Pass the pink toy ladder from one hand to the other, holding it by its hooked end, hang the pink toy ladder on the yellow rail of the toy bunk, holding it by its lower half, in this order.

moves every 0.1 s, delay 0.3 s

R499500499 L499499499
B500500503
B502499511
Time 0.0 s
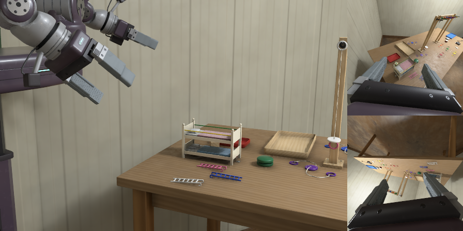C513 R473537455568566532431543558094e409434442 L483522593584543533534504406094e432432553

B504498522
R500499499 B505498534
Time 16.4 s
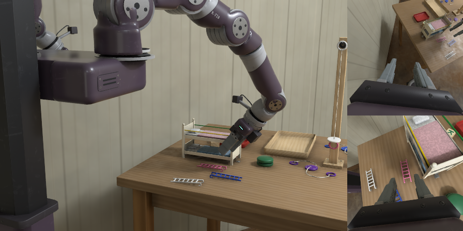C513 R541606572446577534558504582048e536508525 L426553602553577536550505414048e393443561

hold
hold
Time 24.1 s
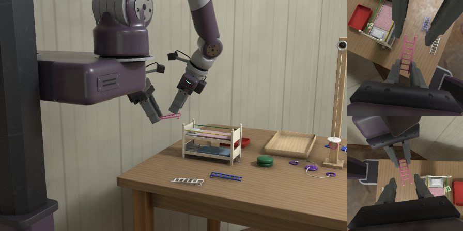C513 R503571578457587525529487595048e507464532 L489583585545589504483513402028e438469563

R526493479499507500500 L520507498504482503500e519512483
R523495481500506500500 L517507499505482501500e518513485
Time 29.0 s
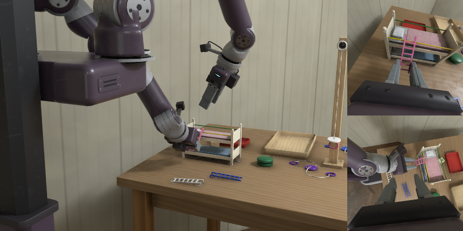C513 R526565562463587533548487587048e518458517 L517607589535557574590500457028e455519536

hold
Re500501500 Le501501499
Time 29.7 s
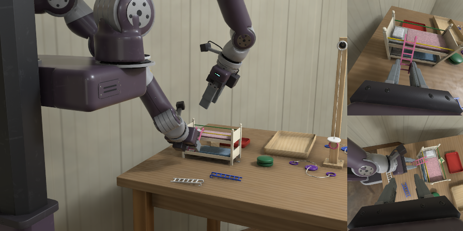C513 R526565562463587533548487587048e516459516 L518606589535557574590500457028e455519536

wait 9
L498502499
L498504498
L498506498
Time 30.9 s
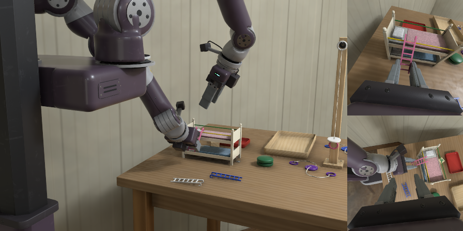C513 R525565562462587533548487587048e516459516 L518606589535557574590500457028e456519536

L498506499
L500506502
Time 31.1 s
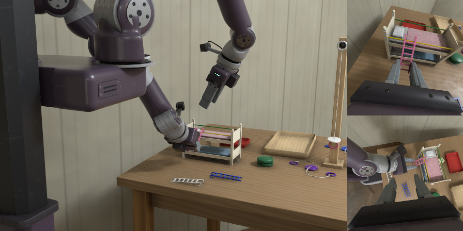C513 R525565562462587533548487587048e516459516 L517607589535557574590500457028e455519536

L502507505
L503507508
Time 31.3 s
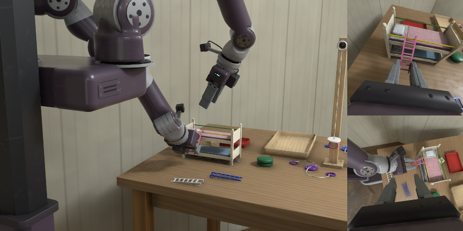C513 R525565562463587533548487587048e516459516 L517609589535557575590500457028e455521536

L504506510
L505506511
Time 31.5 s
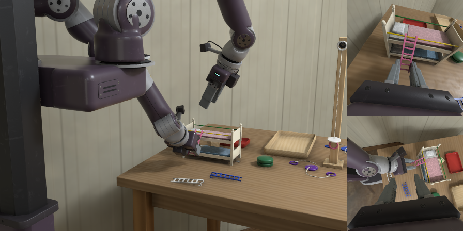C513 R525565562463587533548487587048e516459516 L518610589535556575590500457028e455523536

L504505511
L503503509
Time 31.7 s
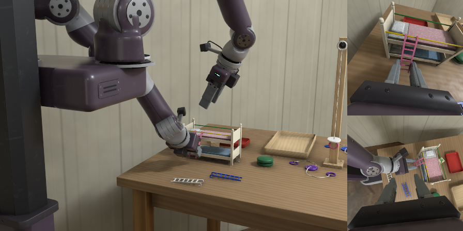C513 R525565562463587533548487587048e516459516 L519612591535557575590500457028e455525537

L502501505
L500500503
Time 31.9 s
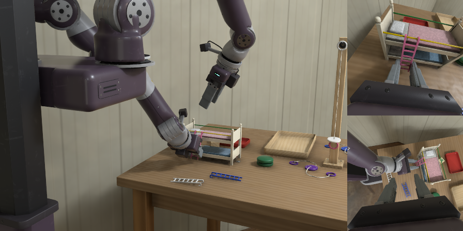C513 R525565562463587533548487587048e516459516 L520613594535556575590501457028e455528539

hold
hold
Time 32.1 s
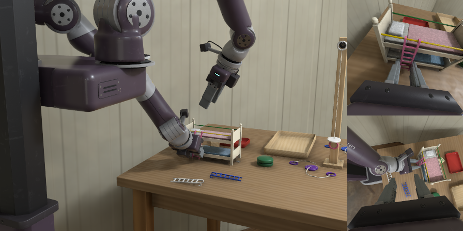C513 R525565562463587533548487587048e516459516 L521614596535556575590500457028e455530540

hold
L499499500499500500520
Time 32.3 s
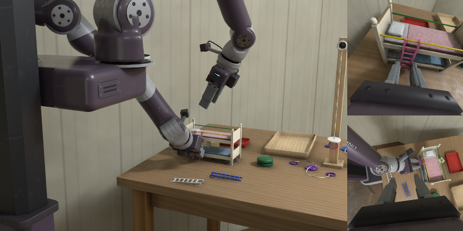C513 R525565562463587533548487587048e516459516 L521614596535556575590500457028e455530540

hold
hold
hold
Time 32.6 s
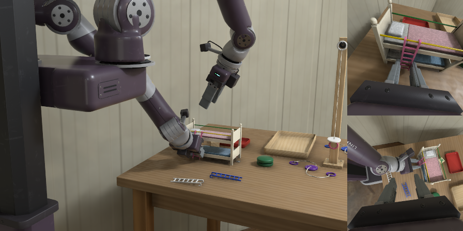C513 R525565562462587533548487587048e516459516 L521614596535557574590500457028e455530540

L497495495
L493489487499500500500
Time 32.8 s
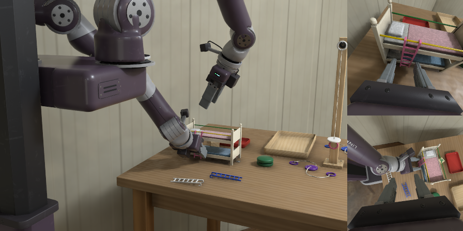C513 R525565562462587533548487587048e516459516 L521614596535557574590500457048e455530540

L490482481496500502523
L488477479492500504500
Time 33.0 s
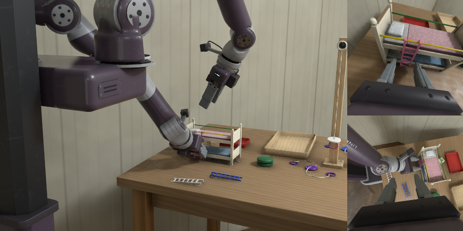C513 R525565562462587533548487587048e516459516 L521614596535557574590500457048e455530540

L488475479490500505540
L488473480488499507523
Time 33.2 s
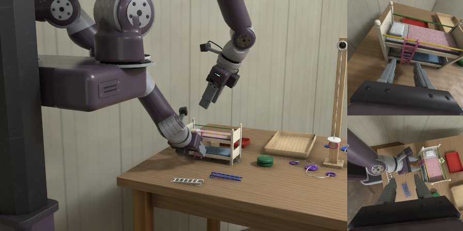C513 R525565562462587533548487587048e516459516 L519611593535558573590500457048e455526539

L489472483487499507500
L492473486489500506500
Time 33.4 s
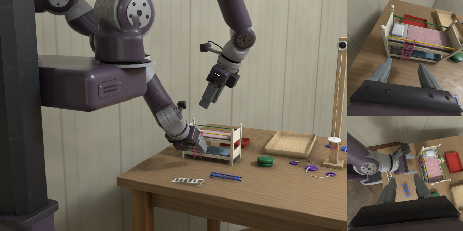C513 R525565562462587533548487587048e516459516 L518607589534563570590500456071e456517538

L493476489491500505500
L494478491493499504500
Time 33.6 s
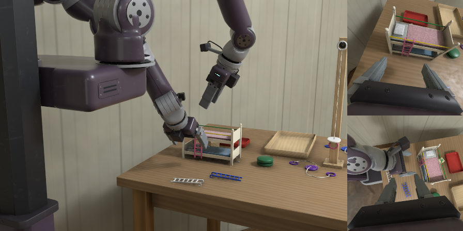C513 R525565562462587533548487587048e516459516 L515600584531572563590500457094e457506538

L496483494
L498492497498500501500
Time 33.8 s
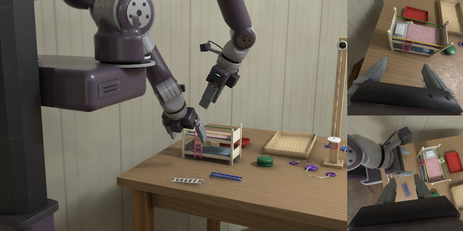C513 R525565562462587533548487587048e516459516 L513595581528577557590500456094e457496538

hold
L499499500
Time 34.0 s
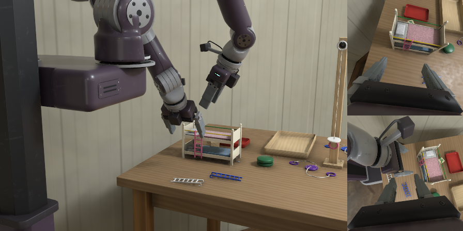C513 R525565562462587533548487587048e516459516 L513591579526580554590500457094e457490538

hold
hold
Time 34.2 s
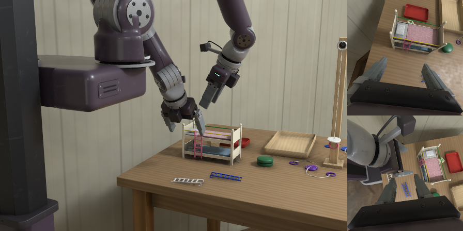C513 R525565562462587533548487587048e516459516 L513590579526581553590500456094e457487538

hold
hold
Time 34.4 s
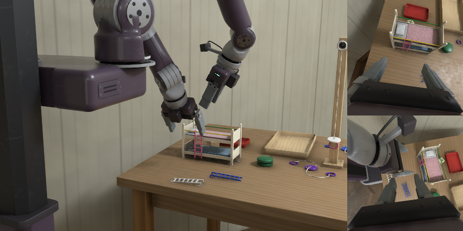C513 R525565562462587533548487587048e516459516 L513590579526581553590500457094e457487538

hold
hold
